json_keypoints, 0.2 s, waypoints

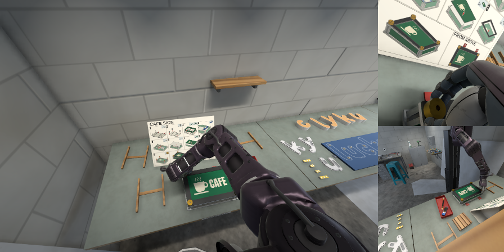R 476 -194 894, -1 0 -100, 56 -83 -1, 23, tips 13 22 104, 21 57 106, 6 58 105, -8 34 49, -18 34 44. Base. Head -28 42. Camera 126 -41 1606, 66 -35 -67, -47 -89 0
{"arm": {"points": [476.9, -194.6, 1014.0, 463.7, -176.4, 894.1, 487.8, -212.4, 893.8], "thumb": [12.9, 21.5, 103.7], "index": [20.9, 56.9, 105.5], "middle": [5.9, 58.0, 104.6], "ring": [-7.6, 33.8, 48.7], "little": [-18.2, 33.6, 44.0]}, "base": [0.0, 0.0, 0.000], "head": [-0.484, 0.733]}

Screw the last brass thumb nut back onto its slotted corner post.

{"arm": {"points": [477.1, -195.0, 1014.3, 457.4, -185.2, 894.4, 496.1, -203.7, 894.2], "thumb": [12.6, 21.8, 103.6], "index": [20.7, 55.9, 105.4], "ring": [-7.8, 34.0, 48.9], "little": [-18.1, 33.8, 44.2]}}
